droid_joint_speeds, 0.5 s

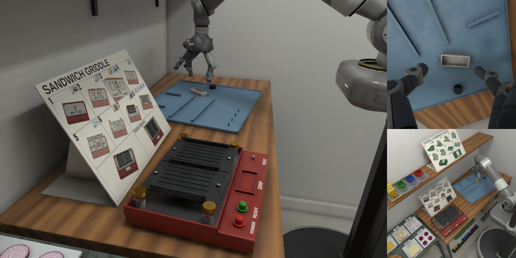R joints 8 55 -31 73 11 69 -29, 668 -300 962, 1 -1 -100, 84 -55 1, 90, tips 0 -58 176, 30 125 157, 0 56 178, -30 125 157. Torso joints 830. Base. Camera 403 980 1301, 20 -89 -42, -97 -23 3

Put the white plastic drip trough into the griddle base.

[0.05, 0.12, -0.02, -0.10, 0.08, 0.00, -0.01, 0.40, 0.000, 0.000, 0.000, 0.000, 0.000, 0.000, 0.000, 0.000, 0.000, 0.000, 0.000, 0.000, -0.001, 0.000, 0.000, 0.000]
